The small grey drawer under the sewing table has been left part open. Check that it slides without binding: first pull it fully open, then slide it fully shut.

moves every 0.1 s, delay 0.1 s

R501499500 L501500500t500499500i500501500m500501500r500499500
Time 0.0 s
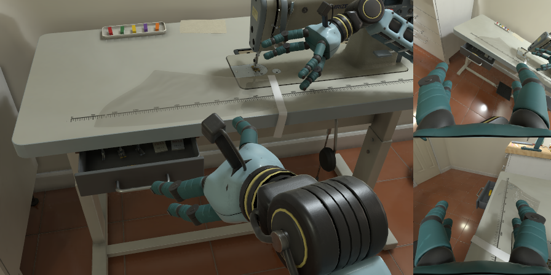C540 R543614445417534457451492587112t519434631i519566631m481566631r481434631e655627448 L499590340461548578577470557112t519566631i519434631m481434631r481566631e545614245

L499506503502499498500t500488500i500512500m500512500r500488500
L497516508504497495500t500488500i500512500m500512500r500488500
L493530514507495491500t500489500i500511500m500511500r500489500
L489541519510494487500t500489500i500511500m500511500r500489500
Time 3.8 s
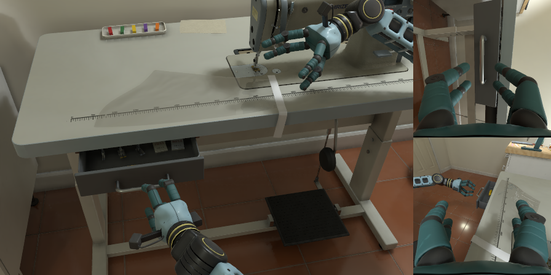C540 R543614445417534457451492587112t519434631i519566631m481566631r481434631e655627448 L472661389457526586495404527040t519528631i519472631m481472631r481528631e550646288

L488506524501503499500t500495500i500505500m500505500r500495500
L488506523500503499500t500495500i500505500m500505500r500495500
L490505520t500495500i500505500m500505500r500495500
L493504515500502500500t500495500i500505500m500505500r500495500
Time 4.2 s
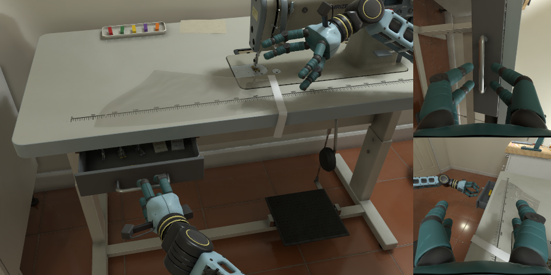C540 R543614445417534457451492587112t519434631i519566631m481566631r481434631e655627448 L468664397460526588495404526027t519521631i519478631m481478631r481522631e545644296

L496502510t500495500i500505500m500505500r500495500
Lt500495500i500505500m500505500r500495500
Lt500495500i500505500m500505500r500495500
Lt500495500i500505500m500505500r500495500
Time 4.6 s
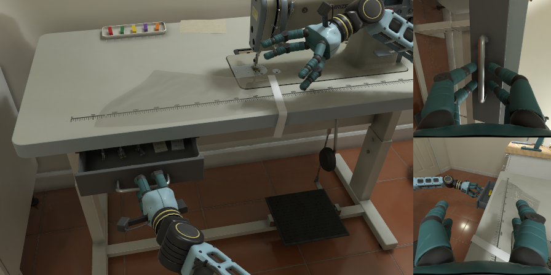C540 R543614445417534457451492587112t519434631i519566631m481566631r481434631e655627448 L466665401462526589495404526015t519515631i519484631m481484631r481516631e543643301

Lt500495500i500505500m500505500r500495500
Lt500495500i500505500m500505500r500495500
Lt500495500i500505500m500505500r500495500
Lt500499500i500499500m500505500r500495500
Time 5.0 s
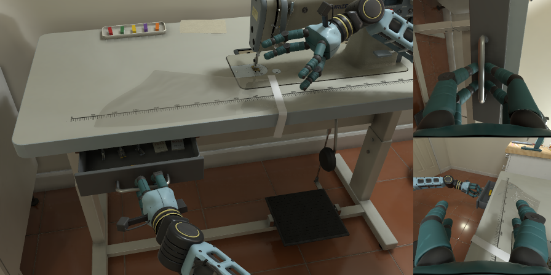C540 R543614445417534457451492587112t519434631i519566631m481566631r481434631e655627448 L466665401462526589495404526004t519509631i519489631m481490631r481510631e543642301

Lm500505500r500495500
Lt500489495i500516492m500513493r500487493
L501500497t500479488i500531482m500527482r500474482
L501499494t500473482i500539471m500535471r500465471
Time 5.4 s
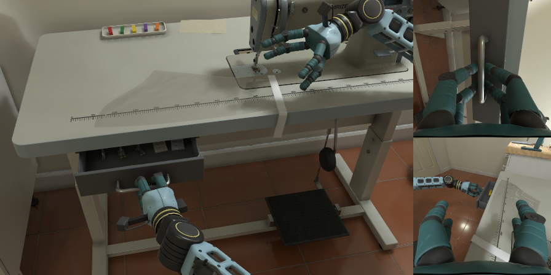C540 R543614445417534457451492587112t519434631i519566631m481566631r481434631e655627448 L466665401462526589495404526001t519507631i519490631m481494631r481506631e543642301

L502499489t500477484i500536473
L503498485t500479486i500534474r500467474
L504499481t500480487
L505499477e504503478
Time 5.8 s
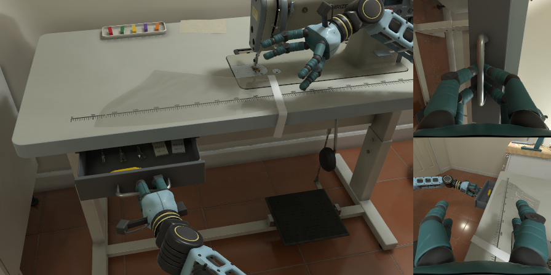C540 R543614445417534457451492587112t519434631i519566631m481566631r481434631e655627448 L466665399463526589495404526000t519501628i519495629m481494630r481504629e544643299

L506499472
L506499467
L507499463
L508499459
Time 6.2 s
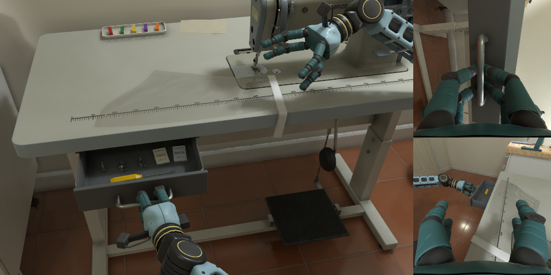C540 R543614445417534457451492587112t519434631i519566631m481566631r481434631e655627448 L468665391463526589495403526000t519501628i519495629m481494630r481503629e546644291

L509499456
L509499455
L509499455
L508499459
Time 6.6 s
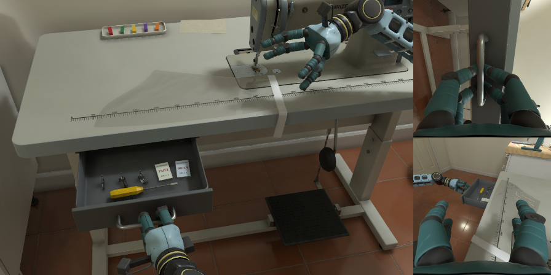C540 R543614445417534457451492587112t519434631i519566631m481566631r481434631e655627448 L470665377463526589495403526000t518501628i519495629m481494630r481503628e550644280

L507499463
L506499467
L506499471
L505499476
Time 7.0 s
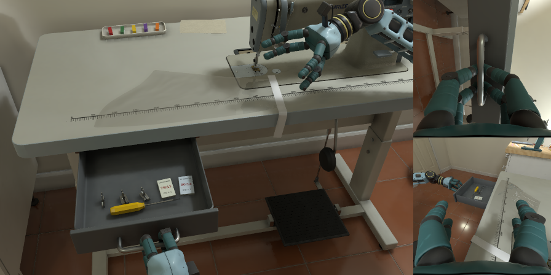C540 R543614445417534457451492587112t519434631i519566631m481566631r481434631e655627448 L472665364463526589495403526000t518501628i519495629m481494630r481503628e555644271

L504498480t500481488i500534473
L503499485
L502498488t500480486i500534474
hold
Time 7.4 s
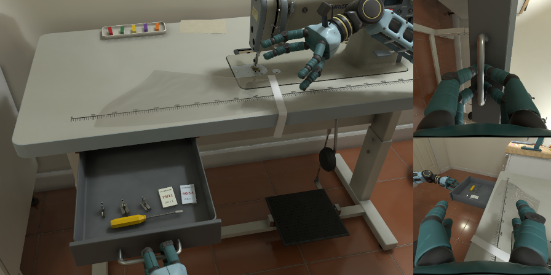C540 R543614445417534457451492587112t519434631i519566631m481566631r481434631e655627448 L474665359464526590495403526000t518501628i519495629m481494630r481504629e558643267

L502498488
hold
hold
hold
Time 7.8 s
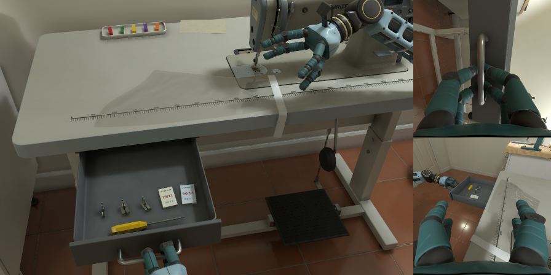C540 R543614445417534457451492587112t519434631i519566631m481566631r481434631e656627448 L474665358464526590495403526000t518502629i519495630m481495630r481504629e558643267

hold
hold
L501498495
L500498501
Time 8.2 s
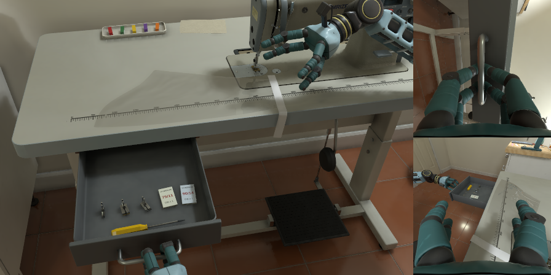C540 R542614445417534457451492587112t519434631i519566631m481566631r481434631e655627448 L474665358464526590495403526000t518502629i519495630m481495630r481504629e558643267

R502498498 L499498506
L498498510
L497498516
L496499523i500535471
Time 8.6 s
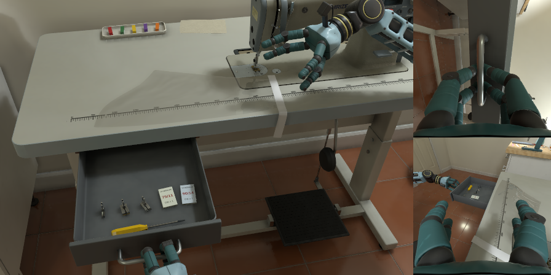C540 R543613444417534456451492587112t519434631i519566631m481566631r481434631e655627448 L473665359463526589495403526000t518501628i519495631m481494630r481503628e557643268

R501500502 L495499528
L494499532i500535471
L494499535
L493499538
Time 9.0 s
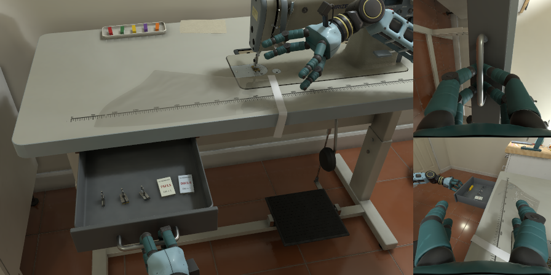C540 R543614445417534457452492587112t519434631i519566631m481566631r481434631e655627448 L472665368463526589496404526000t518501628i519493631m481494630r481503628e554644273

L492499542
L492499547
L491499552
L490499555
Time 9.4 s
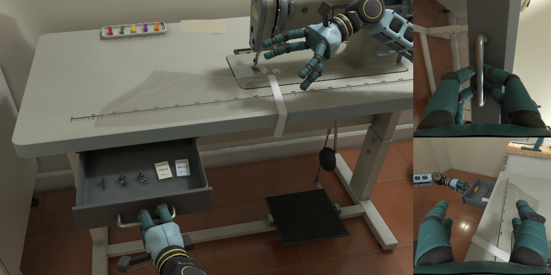C540 R543614445417534457452492587112t519434631i519566631m481566631r481434631e655627448 L469665382463526589496404526000t518501628i519493631m481494630r481503628e548645284

L490499555
L491499553
L491499549
L492500545
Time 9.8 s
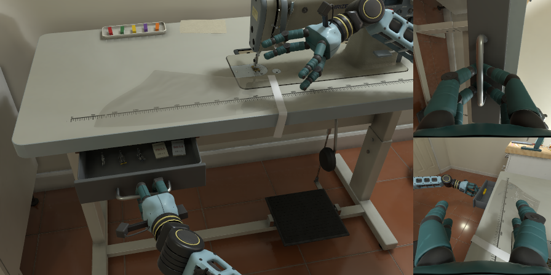C540 R543614445417534457451492587112t519434631i519566631m481566631r481434631e655627448 L466665400463526589496403526000t518501628i519493631m481494630r481503628e543643300

L493500540
L494500536
L494499531
L495499526
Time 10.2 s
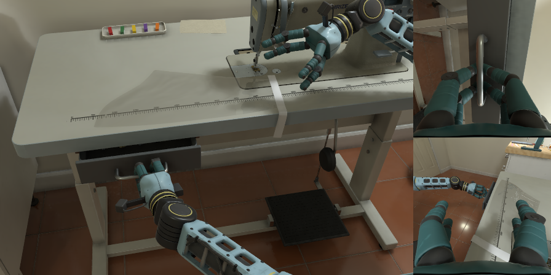C540 R543614445417534457451492587112t519434631i519566631m481566631r481434631e655627448 L463665414463525589496403526000t518501628i519493631m481494630r481503628e540637314

L496500521
L497500517
L498500512
L499500508
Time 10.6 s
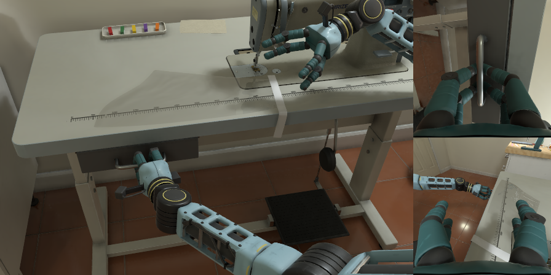C540 R543614445417534457451492587112t519434631i519566631m481566631r481434631e655627448 L462665422463525589496403526000t518501628i519493631m481494630r481503628e538632324

L500499505r500469476
hold
hold
L500500504
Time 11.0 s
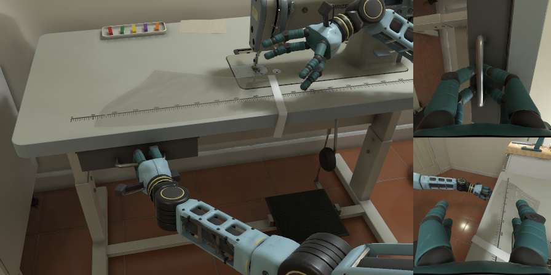C540 R543613444417534457451492587112t519434631i519566631m481566631r481434631e655627448 L462665423463526589496404526000t518501628i519493631m481494630r481502628e538630326

R500500500
L500500504500498500500
hold
hold
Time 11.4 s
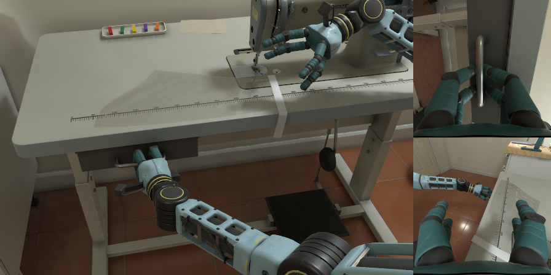C540 R543613444417534457451492587112t519434631i519566631m481566631r481434631e655627448 L462665423463526589495404526000t518501628i519493631m481494630r481502628e538630326

R500500501
L500500505
L500500503t500492496i500520488m500520489r500486492
L501500500t500505503i500499500m500498501r500505503
L501500499t500518503i500488500m500487501r500518503
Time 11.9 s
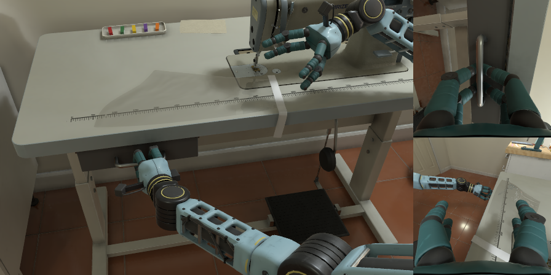C540 R543613445417534457451492587112t519434631i519566631m481566631r481434631e655627448 L462665423463526589495404526000t518501628i519492631m481493630r481502628e538630326

Lt500526502i500476500m500477500r500530503
L501498499t500523501m500480500r500535503
R501499499 L502496498t500514500r500537503
L502496496t500507500r500536502
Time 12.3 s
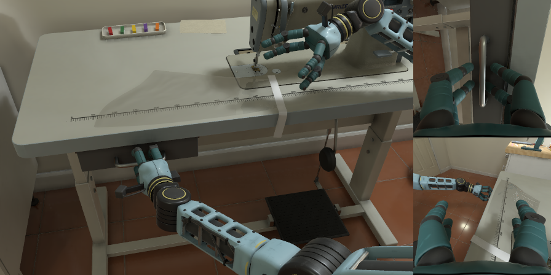C540 R543614445417534457451492587112t519434631i519566631m481566631r481434631e655627448 L461666422462526589495404526034t518525631i519474631m481475631r481513627e538631324

L503497493r500534501
L505496486t500501500r500530501
L508496476m500499500r500523500
L511493467r500515500e504519456
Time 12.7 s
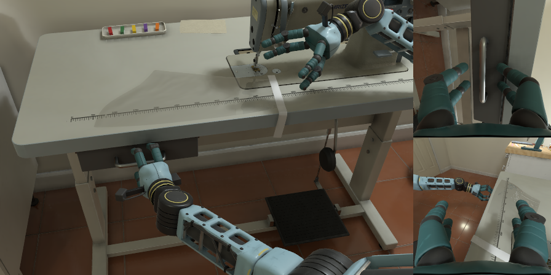C540 R543614445417534457451492587112t519434631i519566631m481566631r481434631e655627448 L462665420462526589495404526047t518532631i519469631m481469631r481540629e539634321

L514491459r500506501
L517491456r500485502
L518491457r500480502
L517491462r500483501
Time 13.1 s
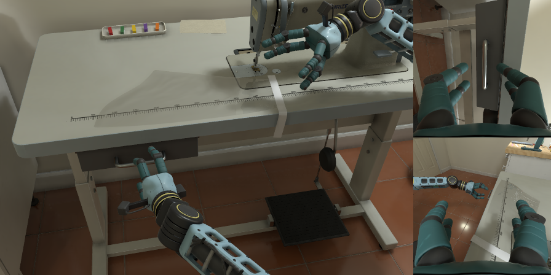C540 R543614445417534457451492587112t519434631i519566631m481566631r481434631e655627448 L465663408461526588495404527047t518532631i519469631m481469631r481549631e541640305

L515491468
L512493477
hold
hold
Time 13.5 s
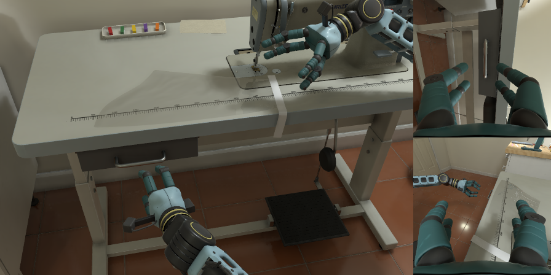C540 R543614445417534457451492587112t519434631i519566631m481566631r481434631e655627448 L470660397461526588495404526047t518532631i519469631m481469631r481533632e544643293

L502498498
hold
hold
hold
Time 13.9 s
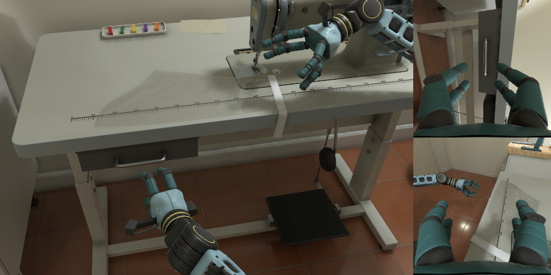C540 R543614445417534457451492587112t519434631i519566631m481566631r481434631e655627448 L471660396461526588495404526047t518532631i519469631m481469631r481532632e545644291

hold
hold
hold
hold
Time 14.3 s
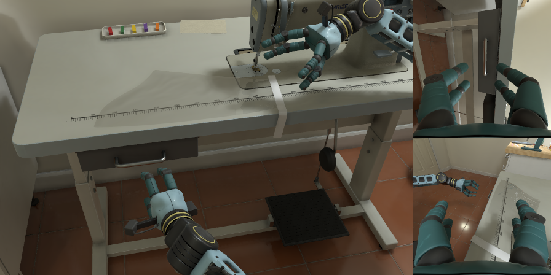C540 R543614445417534457451492587112t519434631i519566631m481566631r481434631e655627448 L471660396461526589495404526047t518532631i519469631m481469631r481532632e545644291

hold
hold
hold
hold
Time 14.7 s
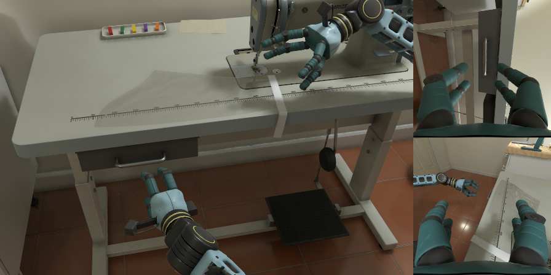C540 R543614445417534457451492587112t519434631i519566631m481566631r481434631e655627448 L471660396461526589495404526047t518532631i519469631m481469631r481532632e545644291

done
